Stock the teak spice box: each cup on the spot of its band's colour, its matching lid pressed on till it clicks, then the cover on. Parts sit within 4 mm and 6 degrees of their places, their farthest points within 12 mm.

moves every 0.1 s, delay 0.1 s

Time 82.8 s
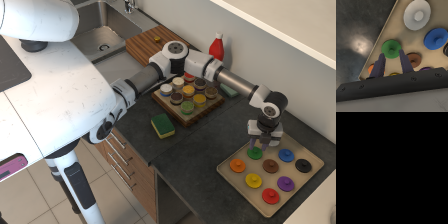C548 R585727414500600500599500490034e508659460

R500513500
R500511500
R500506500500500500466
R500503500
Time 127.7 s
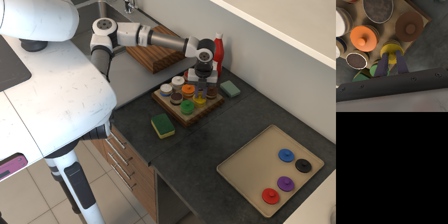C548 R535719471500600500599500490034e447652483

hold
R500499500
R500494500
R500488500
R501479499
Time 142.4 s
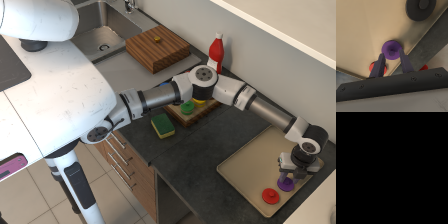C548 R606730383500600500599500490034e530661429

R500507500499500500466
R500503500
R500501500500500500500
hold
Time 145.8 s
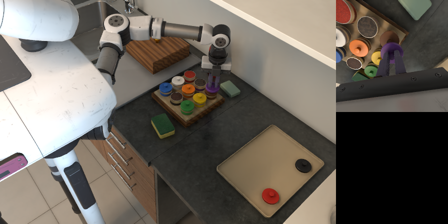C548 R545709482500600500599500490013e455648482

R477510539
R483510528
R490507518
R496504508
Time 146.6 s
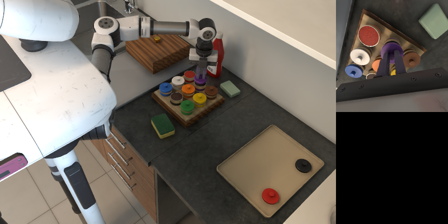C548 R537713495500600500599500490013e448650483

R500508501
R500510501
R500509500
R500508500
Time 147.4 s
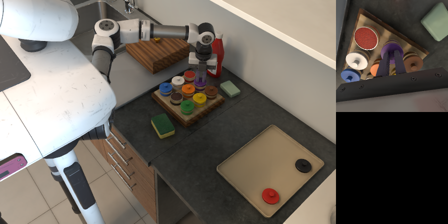C548 R537719496500600500599500490013e448653483

R500514500
R500516501
R500518501
hold
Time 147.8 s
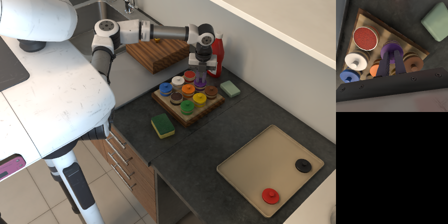C548 R537719496501600500599499490013e448654484

R500517501
R499512501
R499506500
R499501500
R499497500
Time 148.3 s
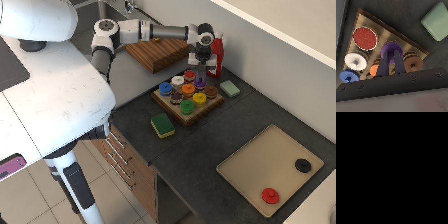C548 R537719496501600500599499490013e448653483

R499496500
hold
hold
hold
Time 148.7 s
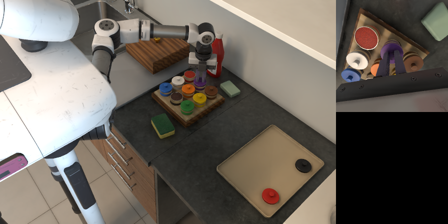C548 R537718496500600500599500490013e448653483

R501501500
R500503500500500500521
R500503500
hold
hold
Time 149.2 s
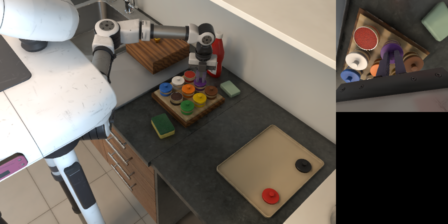C548 R537719496500600500599500490013e448653483

hold
hold
hold
hold
hold
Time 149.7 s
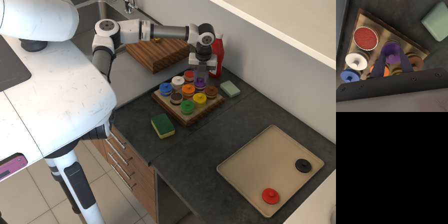C548 R537719496500600500599500490034e448653483

R500494500
R500488499
R503480494
R506477486
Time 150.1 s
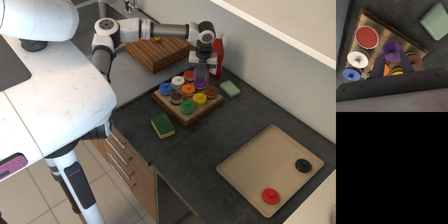C548 R537714495500600500599500490034e448651483

R512481472
R516490459
R520497451
R522502447
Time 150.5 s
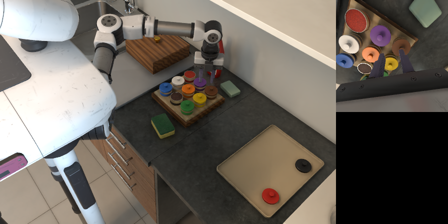C548 R543709480500600500599500490034e454647482

R523504446
R522505445
R522505445
R522506445
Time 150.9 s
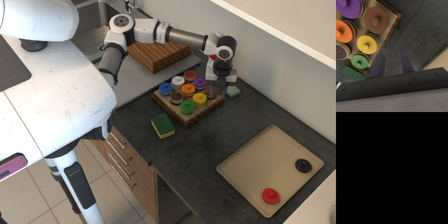C548 R553711458500600500599500490034e466646480

R523506446
R523507446
R522507446
R522508445
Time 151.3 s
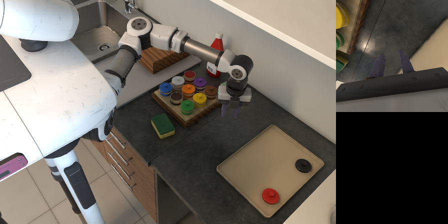C548 R563714436500600500599500490034e482647475

R522508446
R522508446
R522509446
R522510445
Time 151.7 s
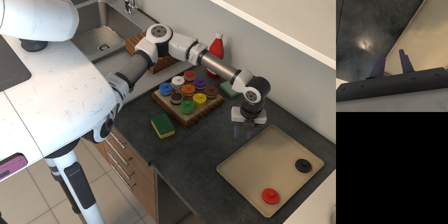C548 R572717414500600500599500490034e499648465

R522510446
R522510446
R522511446
R522512447
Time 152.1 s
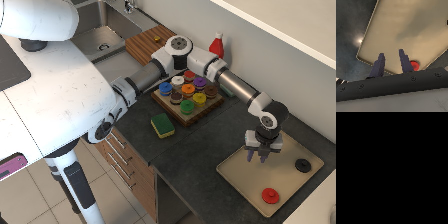C548 R582721392500600500599500490034e515651451

R520512450
R518511455
R514509466
R509506478
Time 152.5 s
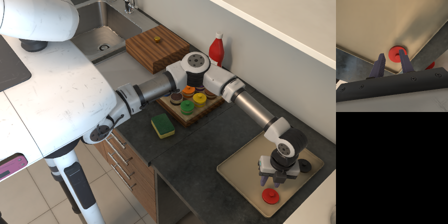C548 R589726373500600500599500490034e526655436

R504502490
hold
R501500500
hold
R500501500
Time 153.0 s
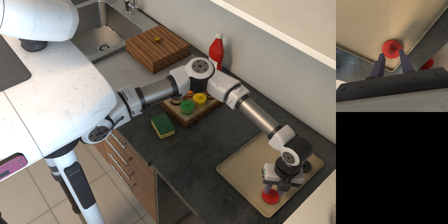C548 R590727371500600500599500490034e527656434

R500503500
R499507500
R500511500
R500513500
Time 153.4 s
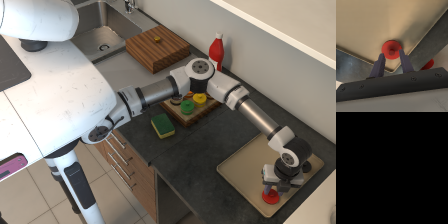C548 R590729371500600500599500490034e528657434

R500511500
R499507500500500500466
R500503500
R500502500
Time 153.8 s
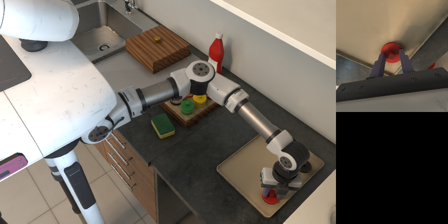C548 R590732371500600500599500490033e528659434

hold
hold
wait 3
R500494501
R498488504
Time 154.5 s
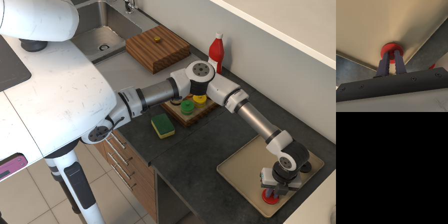C548 R590733371500600500599500490014e528659434

R494482513
R489479524
R483480538
R479483547
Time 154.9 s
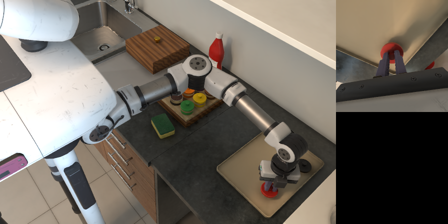C548 R587725377501600500599499490014e522653442

R477487552
R477488553
R477489553
R476489553
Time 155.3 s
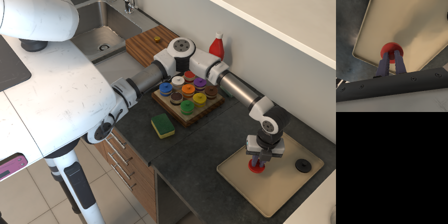C548 R577719398501600499599499490014e508649459

R476489553
R476489553
R476490553
R476491554
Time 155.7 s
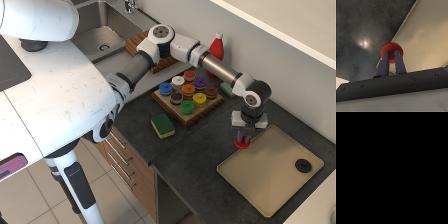C548 R567715420501600499599499490014e490647471

R477491554
R477491554
R476491553
R476492553
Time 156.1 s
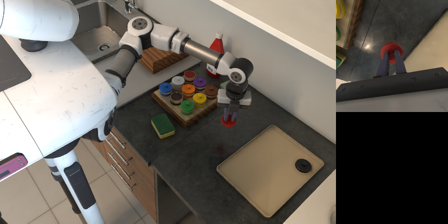C548 R557711442500600499599499490014e472646478

R476492554
R476493554
R476495553
R476498554
